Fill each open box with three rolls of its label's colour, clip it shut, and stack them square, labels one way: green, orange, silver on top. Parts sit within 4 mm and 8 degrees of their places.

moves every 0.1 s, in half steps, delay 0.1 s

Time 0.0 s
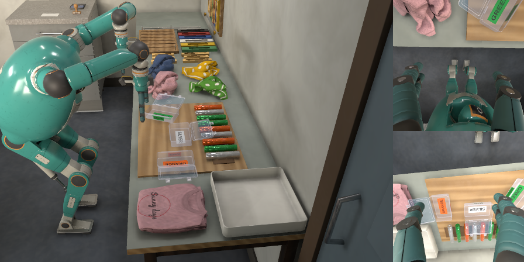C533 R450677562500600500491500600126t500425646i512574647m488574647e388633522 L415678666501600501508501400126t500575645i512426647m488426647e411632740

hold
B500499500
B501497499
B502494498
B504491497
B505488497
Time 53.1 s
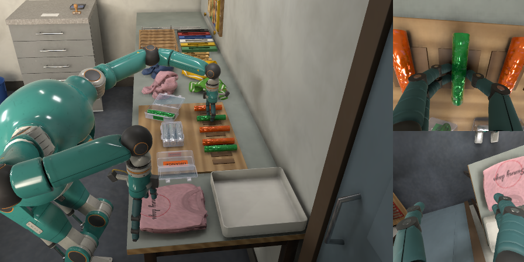C533 R467677423500600500514500599126t500425646i512574647m488574647e398633398 L522726626500600500512500401025t500522646i512480647m488480647e450657647

L498450501
L494422500t500491497i500507498m500508498
L482410503500504500500
L442432515499512498500
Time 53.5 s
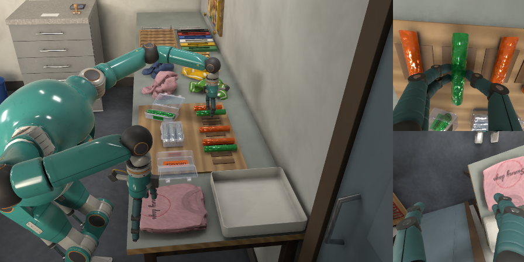C533 R467677423500600500514500599126t500425646i512574647m488574647e398633398 L521717626500600500512500401023t500520645i512480646m488480647e449654648

L400468527501522498500
L375492534501528496500
L369502536499528496500
L368504534499528496500
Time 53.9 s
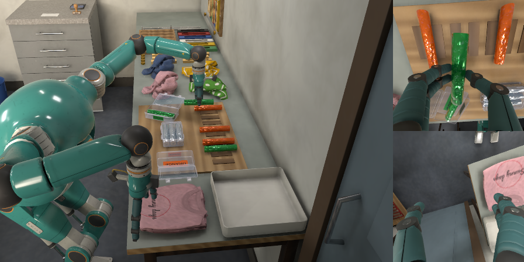C533 R467677423500600500514500599126t500425646i512574647m488574647e398633398 L503707631503600500498500400023t500520645i512480646m488481647e431646658

L370504534499530496500e363460523
L375508534499528496500
L388516529497524497500
L425532520498516501500
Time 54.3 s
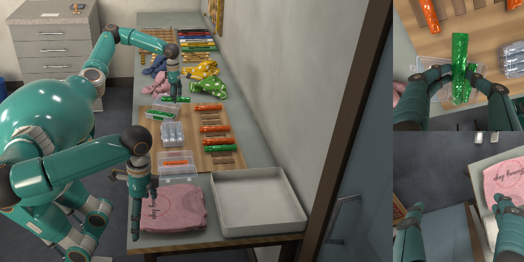C533 R467677423500600500514500599126t500425646i512574647m488574647e398633398 L476708639507600499477500403023t500520645i512480646m488481647e401638664

L467540510500508500500
L493528504
hold
L500500500
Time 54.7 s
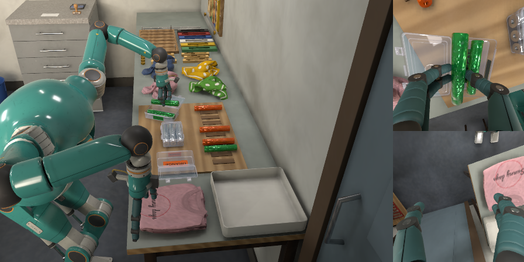C533 R467677423500600500514500599126t500425646i512574647m488574647e398633398 L466714642507600498469500405023t500520645i512480646m488481647e391635663

hold
hold
L496508499500502500500
L491516498
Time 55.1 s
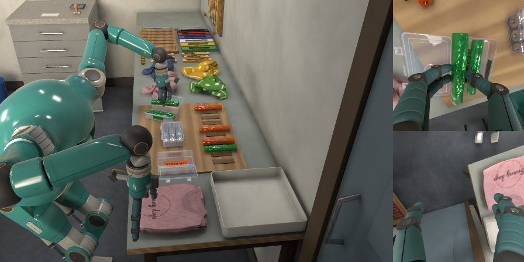C533 R467677423500600500514500599126t500425646i512574647m488574647e398633398 L465714642507600498469500405023t500520645i512480646m488481647e391635663

L490518501500502500500
L492514502
L498510501501500504500
L500506500502500508500t500494498i500505498m500506498
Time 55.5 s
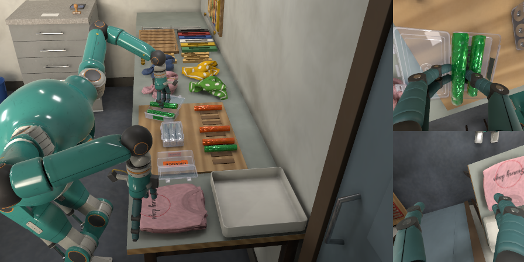C533 R467677423500600500514500599126t500425646i512574647m488574647e398633398 L464718642507600498468500405023t500520645i512480646m488481647e391635663

L502504499t500498499i500502499m500502499
L502504499t500501500i500499500m500499500
Lt500502500i500498500m500498500
Lt500503500i500496500m500496500
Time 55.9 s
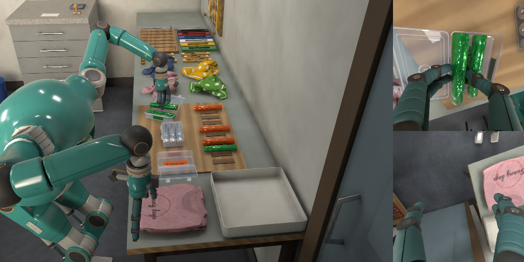C533 R467677423500600500514500599126t500425646i512574647m488574647e398633398 L464719642503600499468500405025t500521646i512479646m488480647e393635663

Lt500503500i500496500m500496500
Lt500503500
hold
L502498499
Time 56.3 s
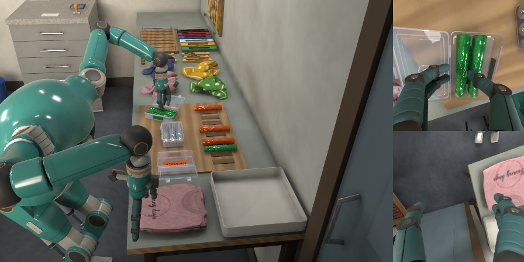C533 R467677423500600500514500599126t500425646i512574647m488574647e398633398 L464719642503600499468500405032t500525646i512476646m488476647e393635663

L503482497501500502500
L506462492502500506500
L528460467502494506500
L558470433501488504500
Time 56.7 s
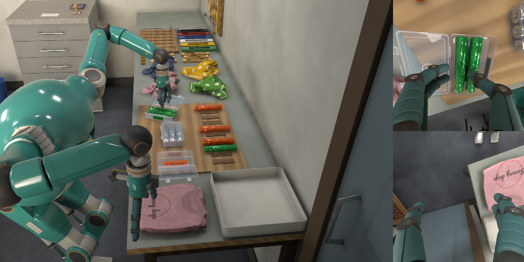C533 R467677423500600500514500599126t500425646i512574647m488574647e398633398 L465714640501600500468500405033t500525646i512475646m488475647e394635663

L576486411501486504500
L584496403501484502500
L585500400500484500500
L586500402500484500500
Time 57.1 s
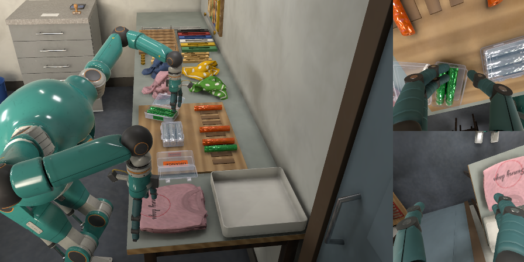C533 R467677423500600500514500599126t500425646i512574647m488574647e398633398 L482711621500600500479500402033t500525646i512475646m488475647e415641662

L584500401500484500500e620536453
L585500400500484500500e614528440
L585500400500484500500
L585502400500484500500
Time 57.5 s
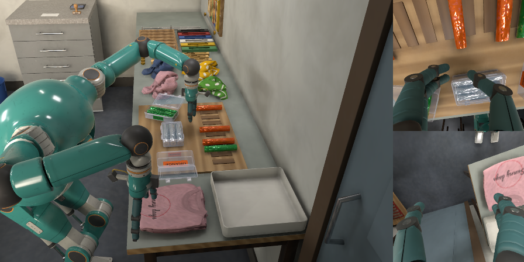C533 R467677423500600500514500599126t500425646i512574647m488574647e398633398 L500711599500600500491500400033t500525646i512475646m488475647e441649652

L585500400499484498500
L586500402499484498500
L584500403499484498500
L581504406499484498500
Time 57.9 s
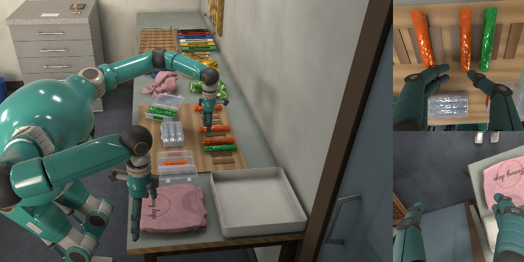C533 R467677423500600500514500599126t500425646i512574647m488574647e398633398 L518711577500600500504500400033t500525646i512475646m488475647e462654633

L561512430499488498500e543504412
L538522458499494498500e524506445
L518518482499498498500
hold
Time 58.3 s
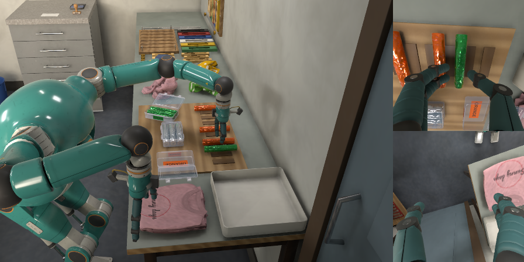C533 R467677423500600500514500599126t500425646i512574647m488574647e398633398 L529715564500600500511500401033t500525646i512475646m488475647e472656614

hold
hold
hold
L500516500
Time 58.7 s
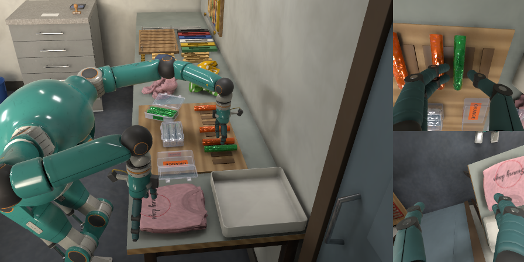C533 R467677423500600500514500599126t500425646i512574647m488574647e398633398 L529715564500600500511500401033t500525646i512475646m488475647e472657613

L500530500
L500540500
L500540500
L500536500
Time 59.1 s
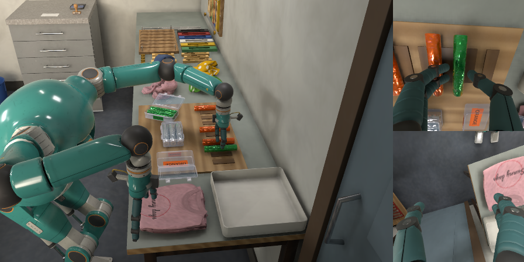C533 R467677423500600500514500599126t500425646i512574647m488574647e398633398 L529722564500600500511500401033t500525646i512475646m488475647e472659613

L500530500t500496500i500504500m500504500
L500518500t500495500m500505500
Lt500495500i500504500m500505500
Lt500495500i500504500m500504500
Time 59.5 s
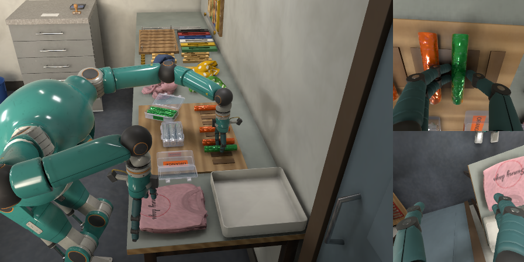C533 R467677423500600500514500599126t500425646i512574647m488574647e398633398 L529726563500600500511500401026t500522646i512479646m488480646e472662613

Lt500498499i500499500m500501500
Lt500495498i500501500m500502499
Lt500492497i500504499m500505498
Lt500491497i500505499m500506498
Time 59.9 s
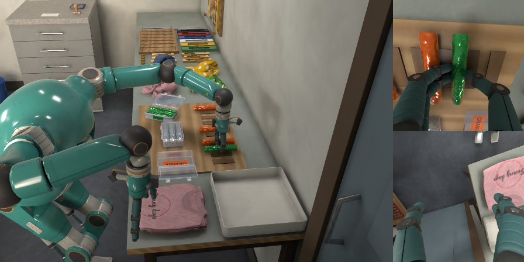C533 R467677423500600500514500599126t500425646i512574647m488574647e398633398 L529726563500600500511500401024t500521645i512480646m488481646e472662613

Lt500491497
L501488504
L499466504
L497432503i500505498
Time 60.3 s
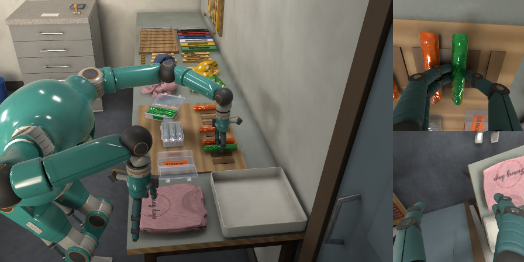C533 R467677423500600500514500599126t500425646i512574647m488574647e398633398 L529724564500600500511500401023t500520645i512480646m488481646e472662613

L491408505500502500500
L468424532500506500500
L438458566499512498500
L418486591499514498500
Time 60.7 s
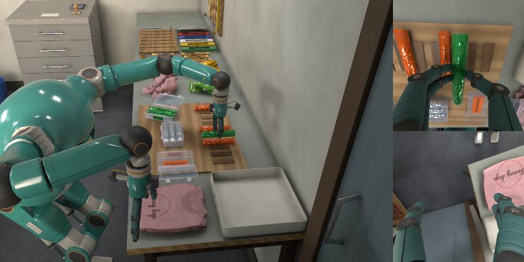C533 R467678422500600500514500599126t500425646i512574647m488574647e398633398 L525709568501600500508500400023t500520645i512480646m488481646e470654618

L413498596499516498500
L411502595500518500500
L411502595500518500500
L412502597499516498500
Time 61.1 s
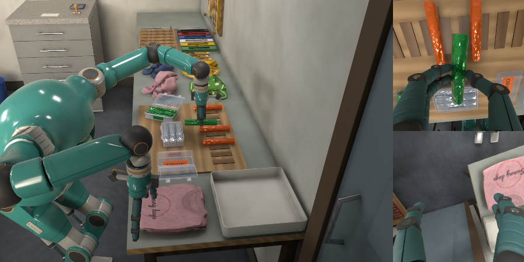C533 R467677423500600500514500599126t500425646i512574647m488574647e398633398 L507708589503600499496499400023t500520645i512480646m488481646e455652641

L411504595499516498500
L411502595499516498500
L413502594499516498500
L413502596499516498500
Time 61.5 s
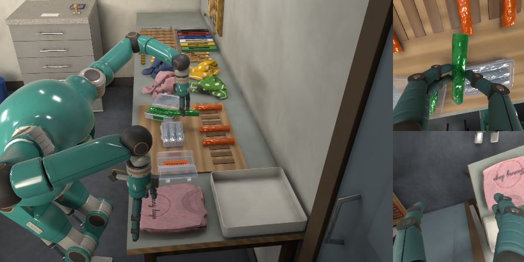C533 R467677423500600500514500599126t500425646i512574647m488574647e398633398 L488708610505600498483499401023t500520645i512480646m488481646e430646658

L413502596499516498500e365464523
L417504593499516498500
L421508586499514498500
L443522562501510498500
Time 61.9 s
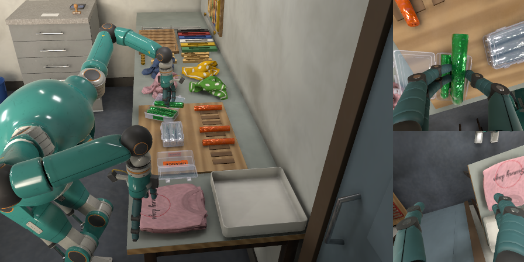C533 R467677423500600500514500599126t500425646i512574647m488574647e398633398 L469709631506600497471499404023t500520645i512480646m488481646e401638664

L472534533
L491528513501502502500
hold
hold
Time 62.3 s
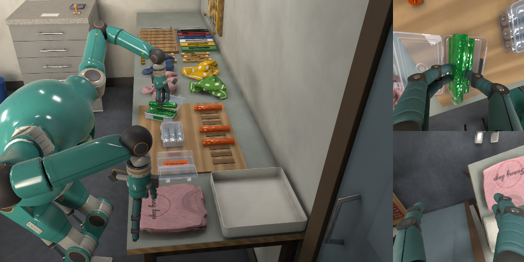C533 R467677423500600500514500599126t500425646i512574647m488574647e398633398 L463714637506600497468500405023t500520645i512480646m488481646e390635663

hold
hold
L492502481500502500500
L485504463
L483502457500502500500
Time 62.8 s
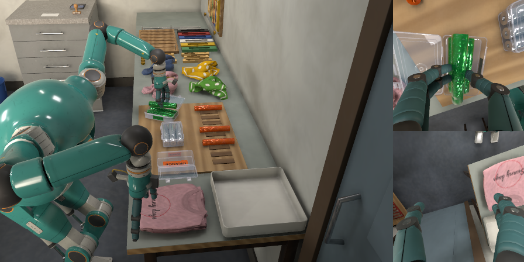C533 R467677423500600500514500599126t500425646i512574647m488574647e398633398 L463714636506600497467499405023t500520645i512480646m488481646e391635663

L486502460
L490508472
L494512485e503506503
L495512497
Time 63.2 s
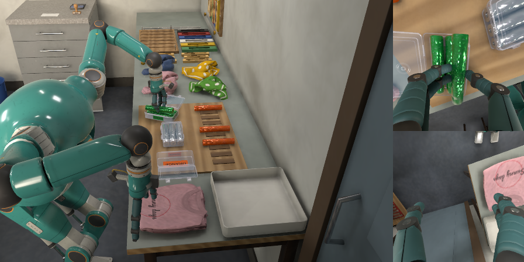C533 R467677423500600500514500599126t500425646i512574647m488574647e398633398 L460715628506600497466500406023t500520645i512480646m488481646e391634663

L494512502
L496510501501500504500
L500508500502500508500
L502506501503500510500
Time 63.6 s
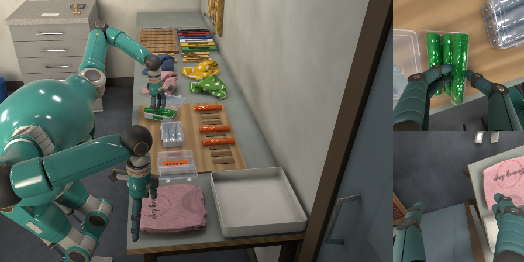C533 R467677423500600500514500599126t500425646i512574647m488574647e398633398 L459718627506600498466500406023t500520645i512480646m488481646e392635663

L506504505504500507500
L504500507503500503500
L505500511501500502500
L506500513
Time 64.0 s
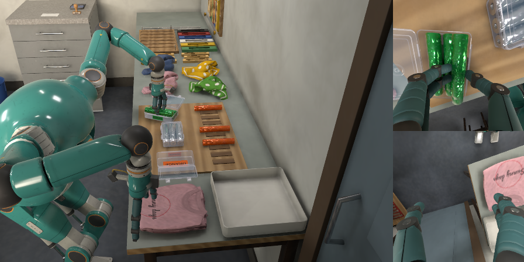C533 R467677423500600500514500599126t500425646i512574647m488574647e398633398 L459719628500600500466500406023t500520645i512480646m488481646e396636663

L503500512
L497498497499500496500
L493498483498500492500t500494499i500504499m500505499
L493498483t500498500i500501500m500502500
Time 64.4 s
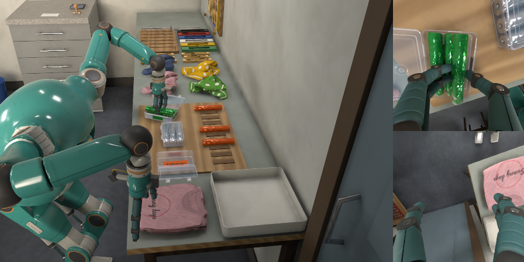C533 R467677423500600500514500599126t500425646i512574647m488574647e398633398 L460718630501600499467500406023t500520645i512480646m488481646e395635663

L498500494t500501500i500499500m500499500
Lt500502500i500498500m500498500
Lt500503500i500497500m500496500
Li500497500
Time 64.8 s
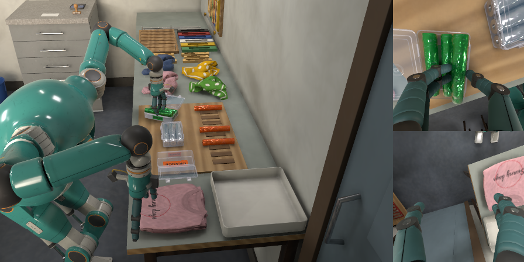C533 R467677423500600500514500599126t500425646i512574647m488574647e398633398 L459718628503600499466500406026t500522646i512479646m488479647e394635663

Lt500503500m500497500
Li500498500m500498500
L500498500
L501480502501500502500
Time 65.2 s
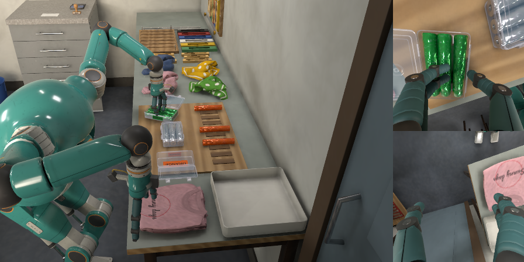C533 R467677423500600500514500599126t500425646i512574647m488574647e398633398 L459718628503600499466500406032t500525646i512476646m488476647e394635663

L503462510499500504500
L515460546495500506500
L528468583490500507500e494508502
L536480608485500506500e506512505
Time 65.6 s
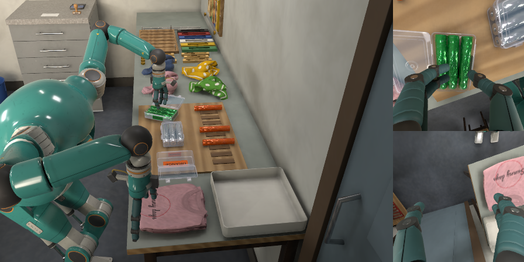C533 R467677423500600500514500599126t500425646i512574647m488574647e398633398 L462711634500600497467497406033t500526646i512476646m488476647e393635663

L540488615483500505500e520512505
L540494615485500504500e535512504
L535498606487500504500
L527506580490500503500
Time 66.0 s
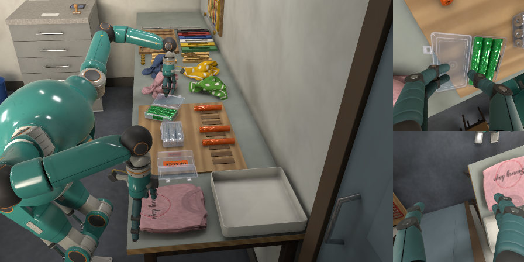C533 R467677423500600500514500599126t500425646i512574647m488574647e398633398 L470709658494599484468483407033t500526646i512476646m488476647e397637664

L516514547
L508512521500500500500
L502504508
hold
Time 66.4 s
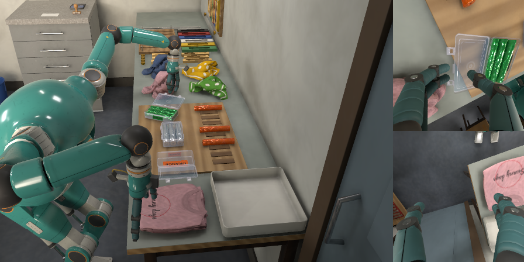C533 R467677423500600500514500599126t500425646i512574647m488574647e398633398 L473711667493598480468479408033t500526646i512476646m488476647e403639664

hold
hold
L497516497
L494530495
L495534497
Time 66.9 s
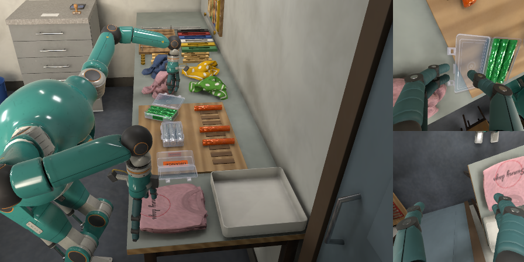C533 R467677423500600500514500599126t500425646i512574647m488574647e398633398 L472712667493598480468479408033t500526646i512476646m488476647e403639664

L497528497
L498516492
L497506488
L496498487
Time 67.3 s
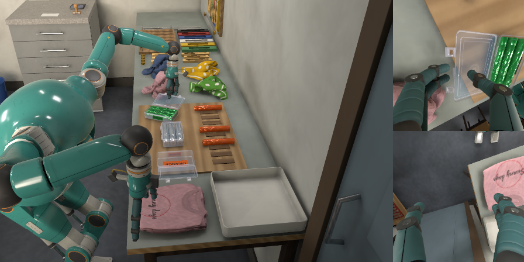C533 R467677423500600500514500599126t500425646i512574647m488574647e398633398 L471718666493598480468479408033t500526646i512476646m488476647e404639664

L496494487
L494486487
L494476485
L492462481
